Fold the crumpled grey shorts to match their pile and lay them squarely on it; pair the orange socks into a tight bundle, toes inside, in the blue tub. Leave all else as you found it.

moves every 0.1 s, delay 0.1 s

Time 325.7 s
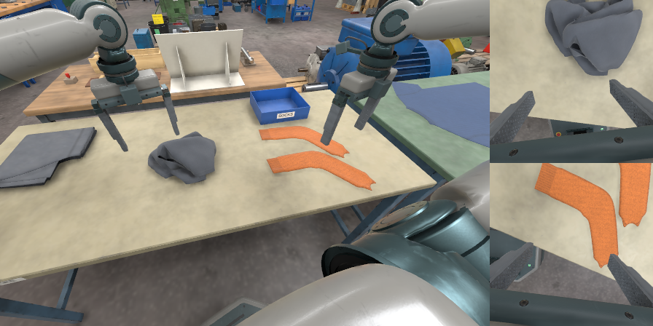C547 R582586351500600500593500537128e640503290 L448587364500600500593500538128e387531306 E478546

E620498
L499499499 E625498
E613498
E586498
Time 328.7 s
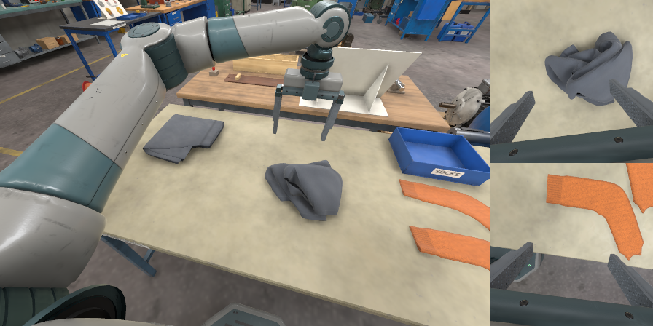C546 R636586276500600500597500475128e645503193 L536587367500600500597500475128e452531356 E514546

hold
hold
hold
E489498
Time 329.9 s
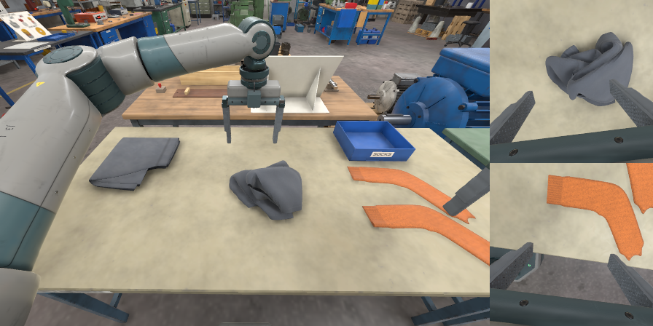C543 R621587309500600500600500499128e651504230 L502588372500600500600500500128e423532341 E500543

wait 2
L491500503502507498500
L483501507504513496496
L476501510505518495500
L473501510505520494497
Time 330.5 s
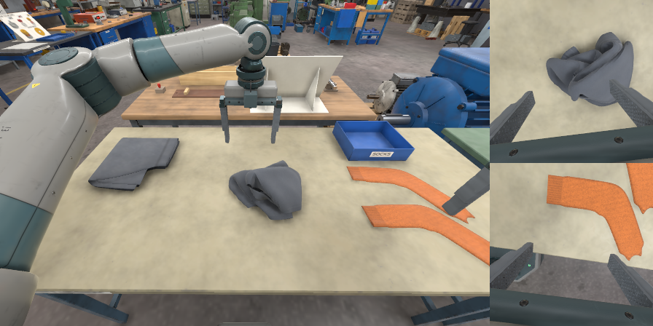C543 R621587309500600500600500500128e651504230 L498589374503600503599497489124e417533340 E500543

L473500511506521494500
L474501510506521495500
L475501510506521495500
L474501510506521495496
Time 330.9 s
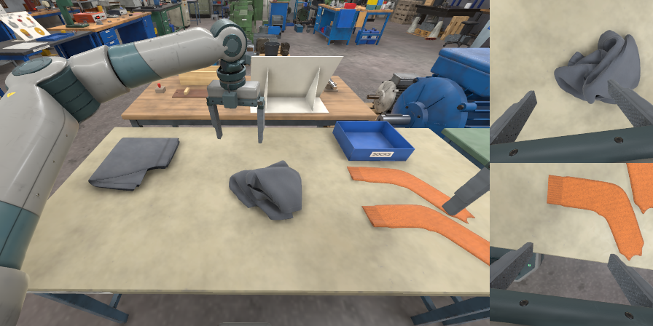C543 R621587309500600500600500500128e651504230 L491589377510599507595493468122e406537338 E500543

L474500510506521494500
L474501510505521494497
L474501510505521494500
L474501511506521494500
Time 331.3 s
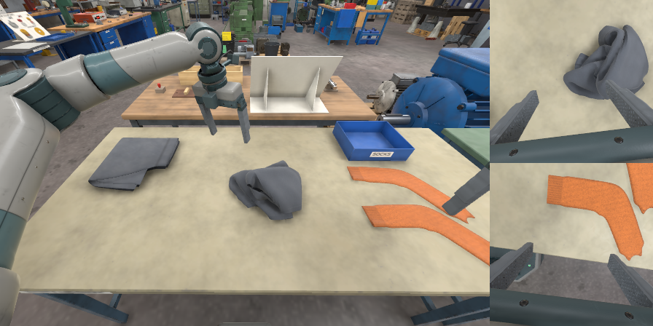C543 R621587309500600500600500500128e651504230 L483589381518598510584490446115e396541335 E500543

L474501510506521494500e471511488
L474500510506521494496
L474500510506521494500
L474500509506521494500
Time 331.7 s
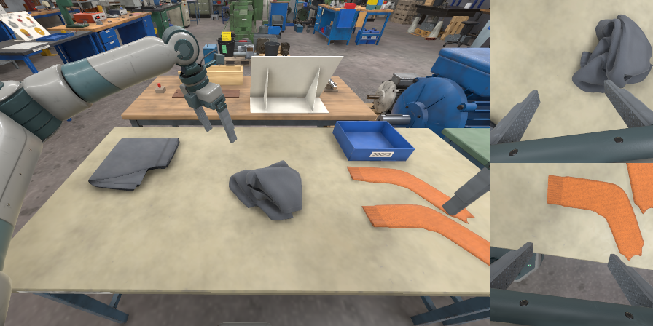C543 R621587309500600500600500500128e651504230 L474590385528595510566489425111e387545331 E500543

L474501509506521495500
L474500509506521495496
L474501509506521494500
L474500509506521494500
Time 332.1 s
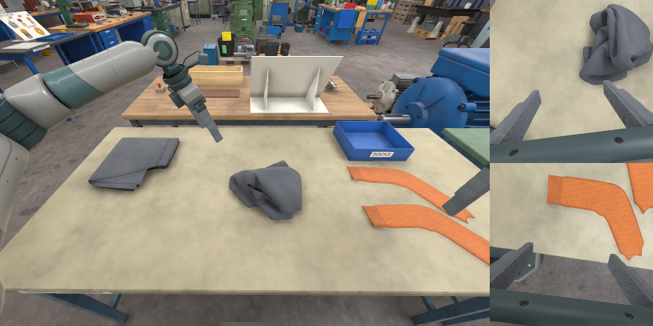C543 R621587309500600500600500500128e651504230 L466590388536593509545491411107e380549328 E500543

L473500509506520494500
L474500509506520494495
L473501509506521494500
L474501508506521494500
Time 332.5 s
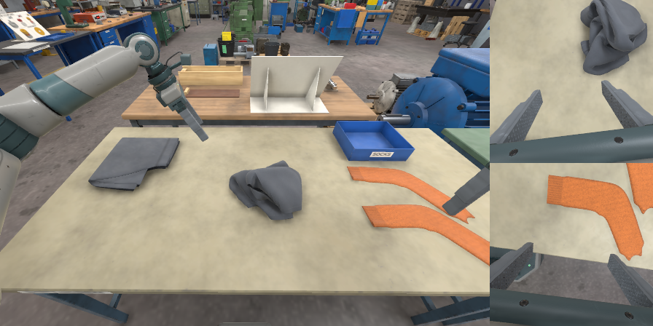C543 R621587309500600500600500500128e651504230 L458591392544590505523494403102e376553325 E500543

L474501508506521495500
L475500507506520495500
L482500505504514496500
hold
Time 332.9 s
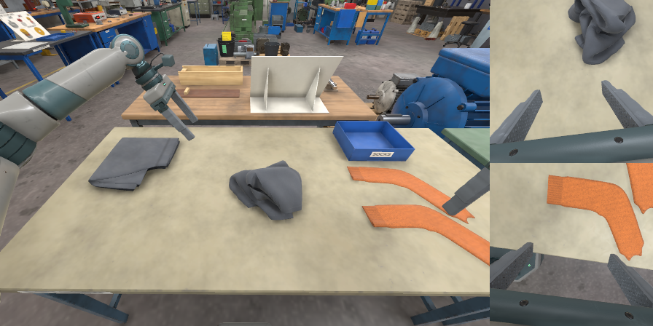C543 R621587309500600500600500500128e651504230 L451591394549587500503499400102e374556324 E500543

L496499500501503499500
hold
L499499499
hold
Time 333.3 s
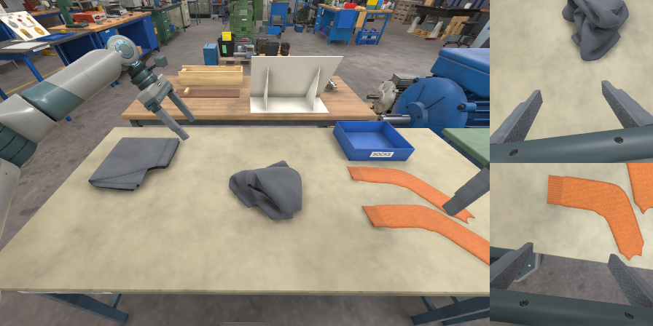C543 R621587309500600500600500500128e651504230 L449591395550586499499500400102e374556324 E500543

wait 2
R500500499500500501500
R501500500501499502500
R502501501501499503500
R503502502501498503500e508516500
R503504503501498504500
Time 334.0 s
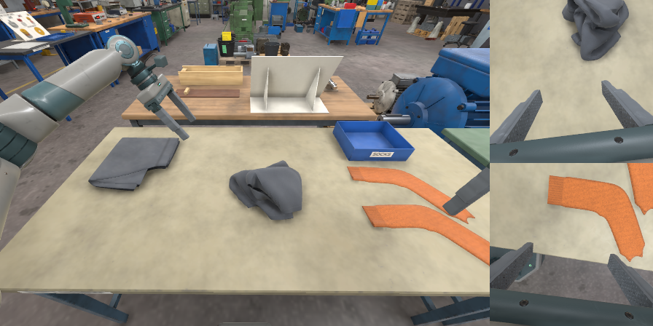C543 R622587309498600501600502500128e652506229 L449591395550586499499500400102e374556324 E500543

R504506504502497506500e511526500
R504507505502496507500e512529499
R503509506503495508500e513535500
R502510508503494508500e513537503
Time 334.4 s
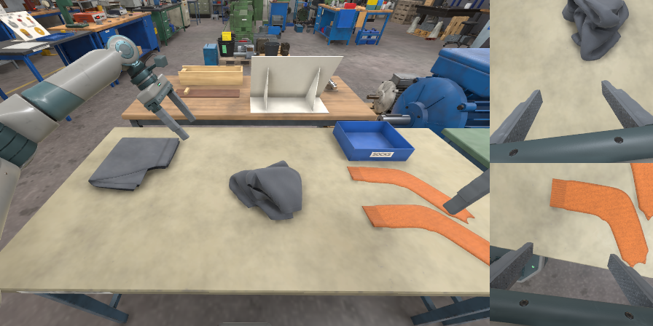C543 R623589311491600502600509504128e656515228 L449591395550586499499500400102e374556324 E500543

R501511511503492509500e513540507
R499513513503491510500e513545510
R496514515503490511500e513549513 Le501497501
R493515518504488511500e511550518
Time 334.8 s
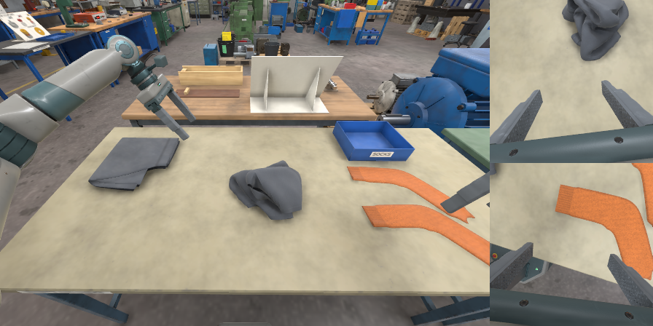C543 R623594315478597504597521514128e660528230 L449591395550586499499500400102e374556324 E500543

R490516520504487511500e510553521
R486516523505485511500e507553529
R481515527505483511500e505553534
R477514530505481511500e501552539
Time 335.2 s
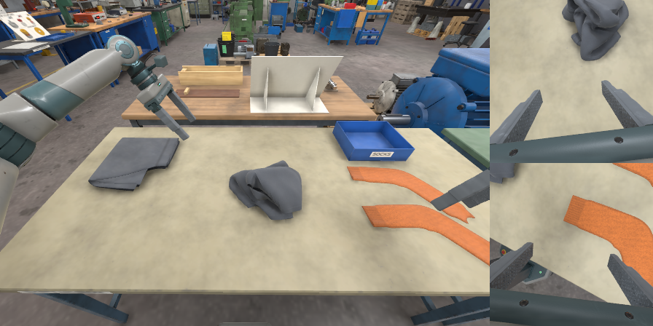C543 R620599322467594505591531528128e663544237 L449591395550586499499500400102e374556324 E500543

R473512533506479511500e498549546 Le501500501
R469510535506478511500e495545550
R464507537507477510500e490539557
R460504540507475508500e486533562
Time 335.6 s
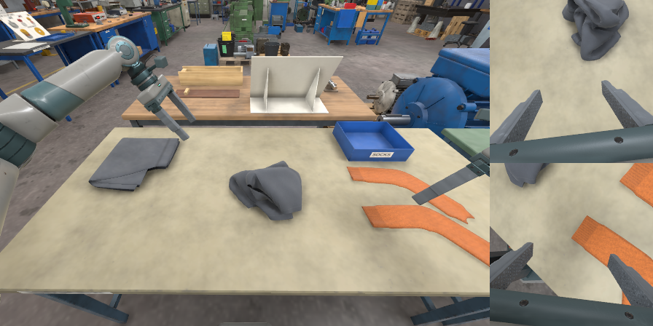C543 R611604334453588500575540553128e661559252 L449591394550586499499500400102e374556324 E500543

R456500543508474507500e481528568
R453498545508474506500e477520570
R450497547508475505500e473512571
R449496548508477503500e469506571
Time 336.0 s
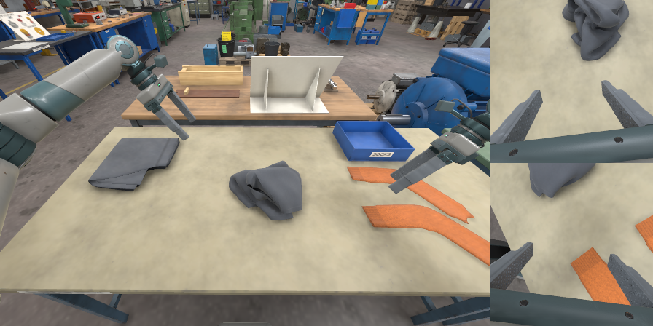C543 R597604348447584493553540575128e655566273 L449591394550586499499500400102e374556324 E500543

R448496549508479501500e465500571
R448496550508481499500e461495570
R448497551508483497500e458490567
R448498550508484496500e456487562
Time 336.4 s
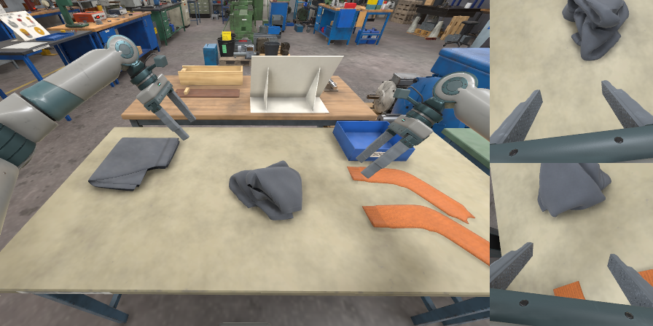C543 R583603362448585488536534587128e644565295 L449591394550586499499500400102e374556323 E500543

R450498548508486495500e454486558
R451498546508488494500e453484553
R454497544509489493500e453479549
R456495541509490492500e453478544
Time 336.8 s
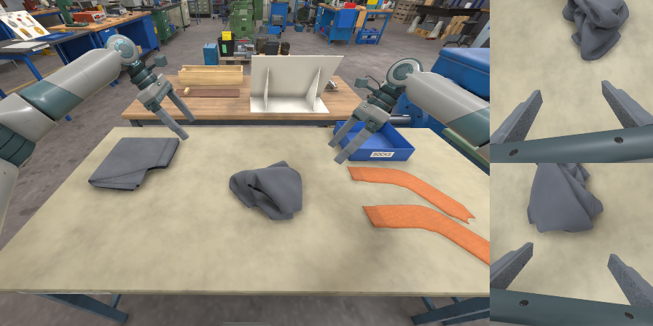C543 R565603380456589487521525595128e630560313 L449591394550586499499500400102e374556323 E500543

R460494538509490491500e453477540
R463492535508491491500e454477536
R466491532508492491500e455476531
R469490529508492491500e457475527
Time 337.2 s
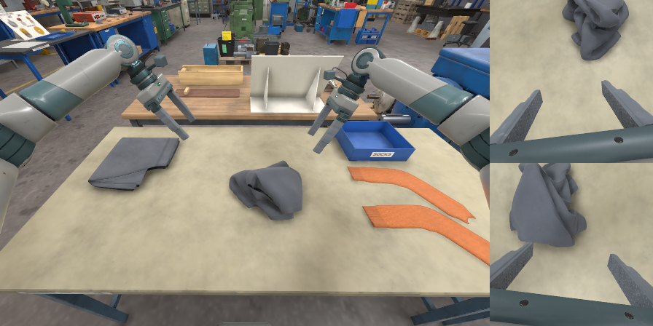C543 R554601391465593490514516598128e616552324 L450591394550586499499500400102e374556323 E500543

R472490526508493491500e461478521
R476489523507494492500e462480520
R479489519507495493500e468482515
R483489517506495493500e469484514
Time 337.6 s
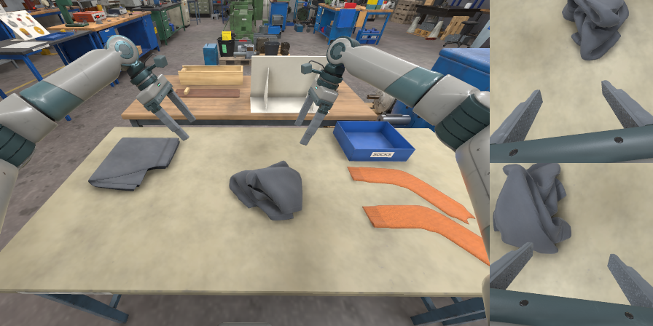C543 R544598400475597495506507600128e604545330 L450591394550586499499500400102e374556323 E500543

R486491513505496494500e474485510
R488491511504497495500e477490509
R491493508504498496500e483492506
R494494505
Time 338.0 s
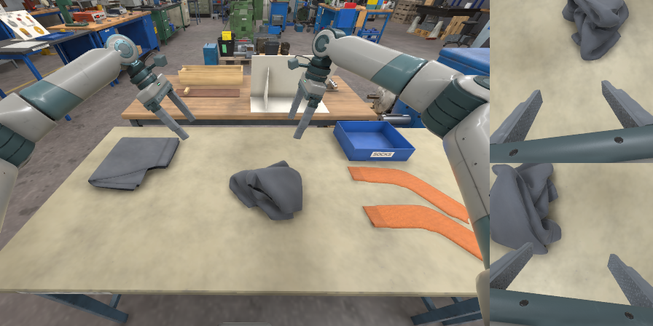C543 R541596404481598498503502600128e598541333 L450591394550586499499500400102e374556323 E500543

hold
R499498500
hold
hold
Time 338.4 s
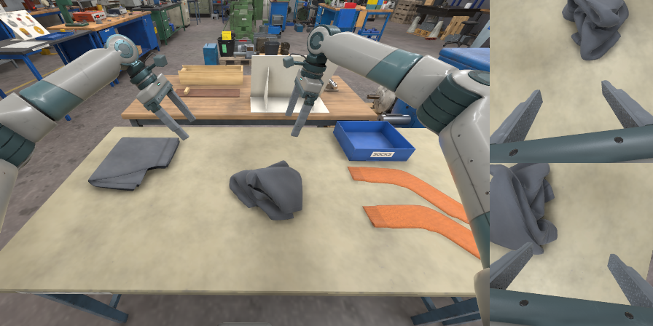C543 R539595405483598500502500600128e597539333 L450591394550586499499500400102e374556323 E500543

hold
hold
R501499498
R501498497
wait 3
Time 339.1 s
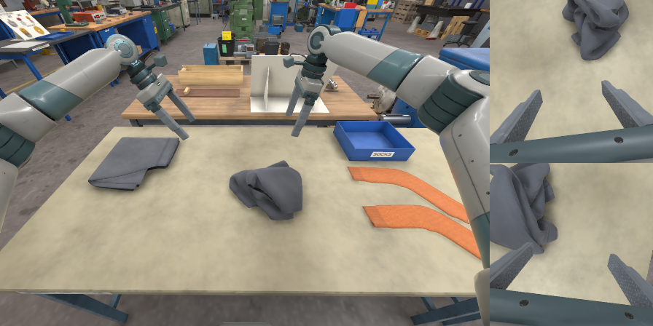C543 R539594405483598500502500600128e597539333 L450591394550586499499500400102e374556323 E500543

R500501499500499500486
R499512497500499499500
R497525494500500498487
R496535492500500497500
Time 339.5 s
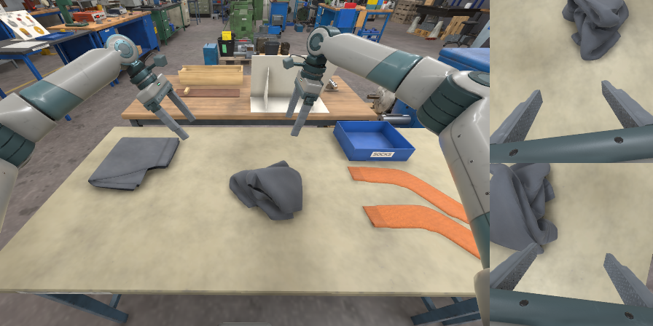C543 R539598405484599500501500600101e597541334 L450591394550586499499500400102e374556323 E500543

R496539491500500497487
R496541491500500497500e499520502
R496541491500500497486e499519501
R495541491501500497500e498520502
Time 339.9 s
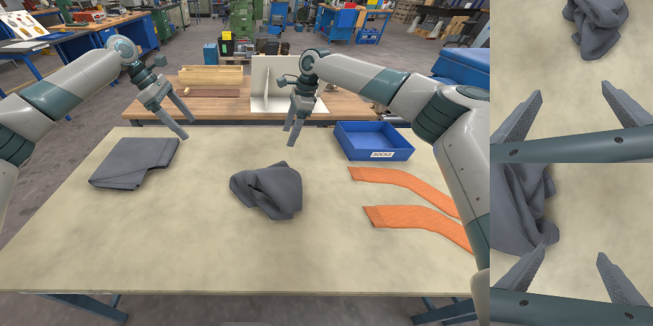C543 R538611402487599500502500600074e598548334 L450592394550586499499500400102e374556323 E500543

R495541491500499497486e496521503
R495541491500500497500e495519502
R496539492500500497500
R497528494
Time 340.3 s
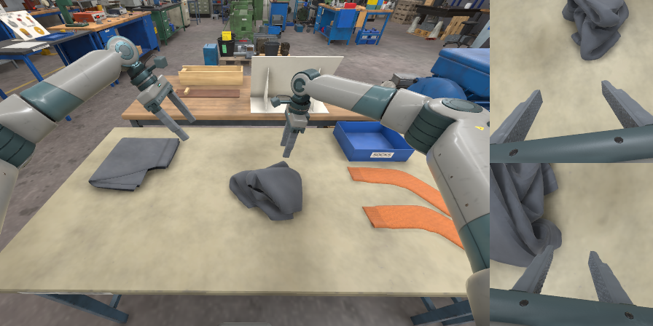C543 R536626399491600500501500600060e597553334 L450591394550586499499500400102e374556323 E500543

hold
hold
hold
hold
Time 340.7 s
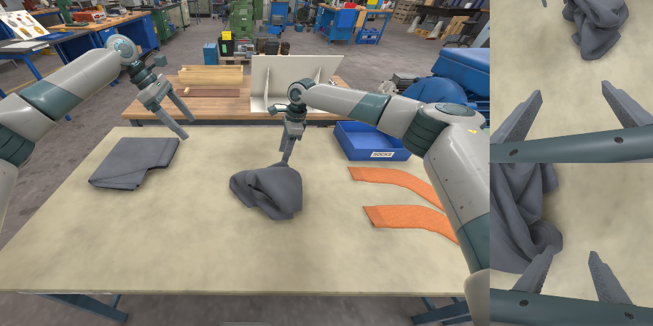C543 R536628399491600500501500600060e597555334 L450591394550586499499500400102e374556323 E500543

R501507497500500498500
R502515496500500495500
R502520495500499493500
R503521495500500493500
R502519495500500495500
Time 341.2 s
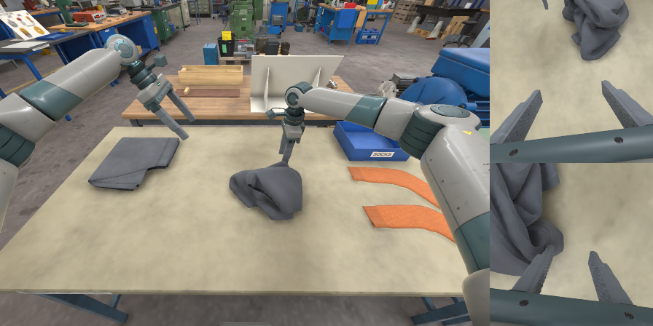C543 R536634398497600500501500600060e595557335 L450591394550586499499500400102e374556323 E500543

R501517496
R500514497
R501512497
R501511497
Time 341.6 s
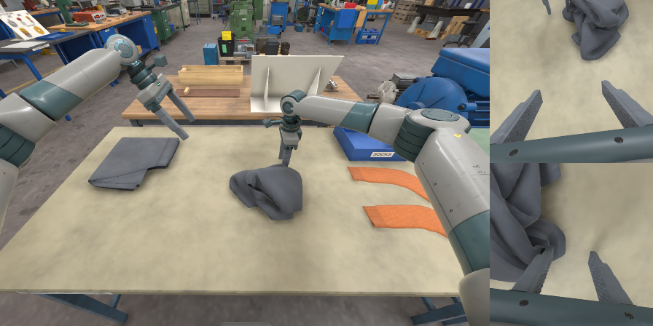C543 R536639397500600500501500600060e594559335 L450591394550586499499500400102e374556323 E500543

R501509497
hold
R501506498
R501506498
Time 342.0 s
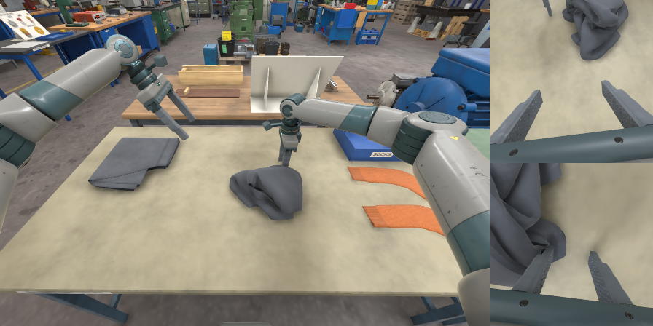C543 R536640397500600500501500600059e594560336 L450591394550586499499500400102e374556324 E500543

hold
hold
R501505498501500500494
R501505498501500500487
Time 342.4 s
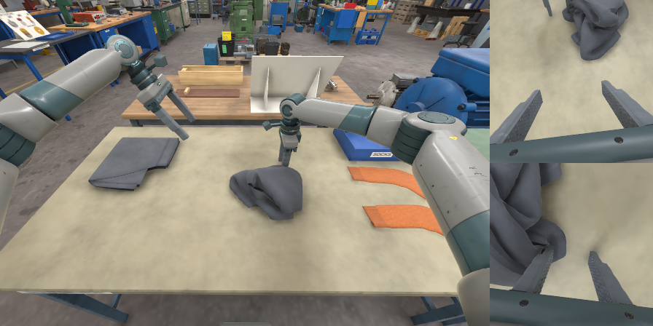C543 R536640397500600499501501600054e594560336 L450591394550586499499500400102e374556324 E500543

R501504498
R501504498501500500493
R501503498
hold
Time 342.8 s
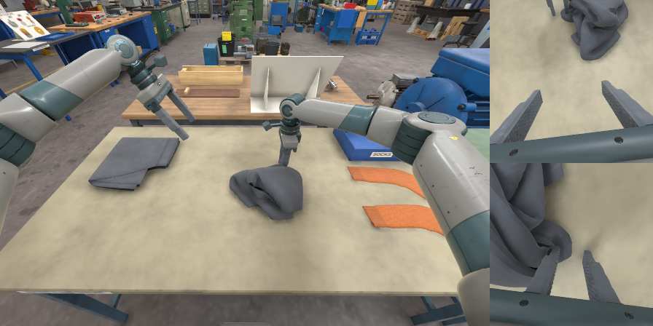C543 R536640397500600499501501600040e594560335 L450591394550586499499500400102e375556324 E500543

hold
hold
R502502498501500500494
hold
R501503498501500500493
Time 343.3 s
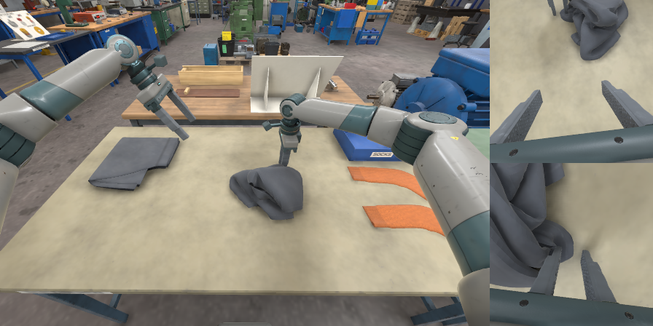C543 R536640396500600499501501600034e595560335 L450591394550586499499500400102e375556324 E500543

hold
R501503498501500499493
hold
R501502498501500500494
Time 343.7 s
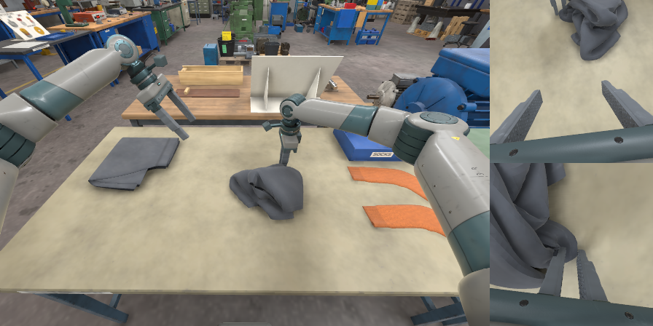C543 R536640396500600500501500600020e595560335 L450591394550586499499500400102e374556324 E500543

hold
R502502498500500500494
R501503498500500500500
R501502498
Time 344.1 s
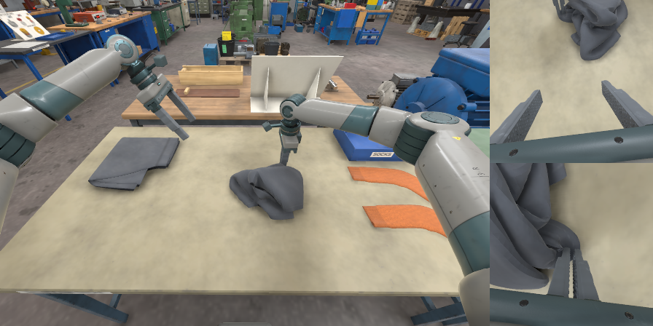C543 R536640396500600500501500600006e595560335 L450591394550586499499500400102e375556323 E500543

hold
R501502498500500500495
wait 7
R501497498
R501492498
